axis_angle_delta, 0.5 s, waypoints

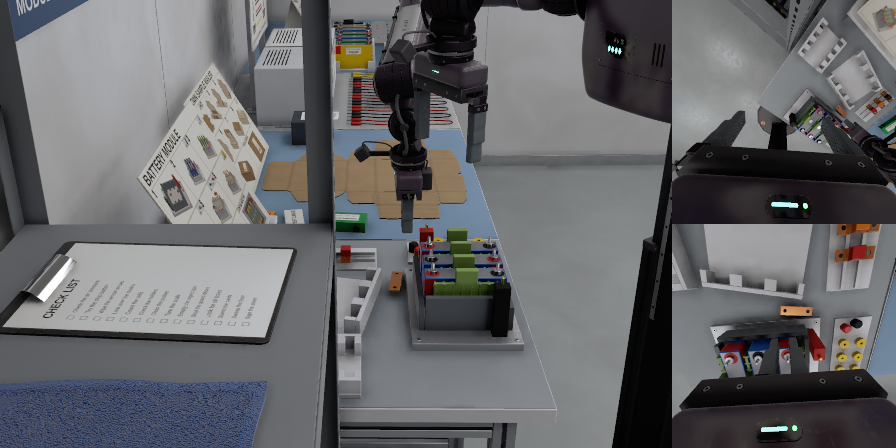R 376 -291 161, 0 0 -100, -53 -85 0, 14. L 512 -6 438, 0 0 -100, 0 -100 0, 110. Base. Camera 1205 872 829, -45 -78 -42, -86 51 -2

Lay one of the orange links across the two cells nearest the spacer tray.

right position: 0.1 -0.6 -1.5; rotation: 0.49 0.83 -0.28 5.2; gripper: 5.4
left position: 0.1 0.1 0.0; rotation: -0.86 0.26 0.45 0.1
base: 0.0 0.0 0.0
